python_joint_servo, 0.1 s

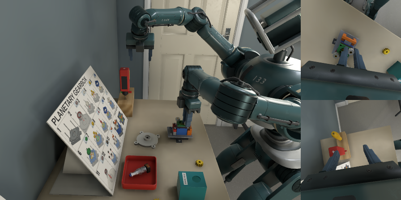R joints 132 8 -128 58 -64 111 -55, 526 -198 285, -5 -50 -87, -100 8 1, 70. L joints 109 18 -99 112 -74 81 99, 348 11 81, 0 0 -100, -14 99 0, 18. Torso joints 313. Base. Camera 577 743 576, -9 -88 -47, -100 9 3
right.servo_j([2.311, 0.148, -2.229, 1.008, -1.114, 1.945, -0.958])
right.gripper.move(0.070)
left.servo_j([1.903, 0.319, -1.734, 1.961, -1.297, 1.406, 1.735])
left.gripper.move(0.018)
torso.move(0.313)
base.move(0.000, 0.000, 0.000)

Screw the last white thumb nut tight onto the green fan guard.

right.servo_j([2.312, 0.147, -2.229, 1.009, -1.114, 1.945, -0.957])
left.servo_j([1.858, 0.328, -1.688, 1.967, -1.328, 1.449, 1.237])
left.gripper.move(0.012)
